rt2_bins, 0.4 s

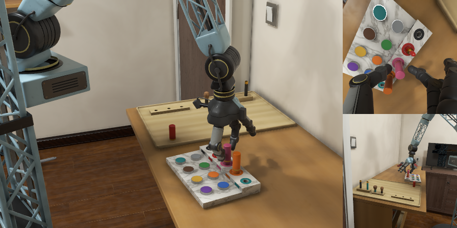R 426 -459 82, 10 2 -100, 96 25 10, 41, tips 0 -33 175, 30 114 165, 0 31 178, -30 114 165. Camera -374 -1220 690, 56 72 -41, 78 -63 -4

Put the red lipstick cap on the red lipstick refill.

0 127 128 133 128 128 128 180 128 128 128 128 131 125 128 128 128 128 132 125
